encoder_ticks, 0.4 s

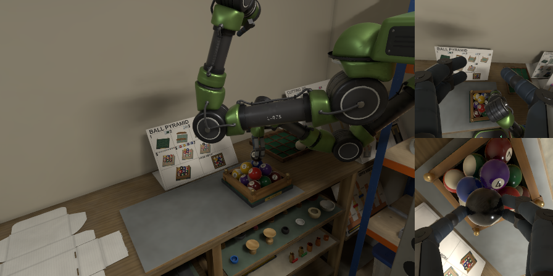R joints -51 36 86 -41 -106 -121, 499 190 177, 0 -1 -100, -91 42 -1, 46, tips 0 -31 144, 12 32 147, -12 32 147. L joints 45 72 128 105 -106 137, 466 326 670, 83 -16 -53, -12 -99 11, 47, tips 0 33 145, 12 -32 147, -12 -32 146. Torso joints 647. Base. Camera -300 839 741, 80 -41 -43, -49 -87 -8
1464,2463,3026,1582,838,668,46,0,-31,144,12,32,147,-12,32,147,2563,2863,3501,3239,847,3601,47,0,33,145,12,-32,147,-12,-32,146,647,0,0,2048

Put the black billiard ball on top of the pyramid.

1455,2450,3001,1591,868,699,32,0,-6,136,12,9,140,-12,10,141,2563,2863,3501,3240,847,3601,48,0,33,145,12,-32,147,-12,-33,146,647,0,0,2048
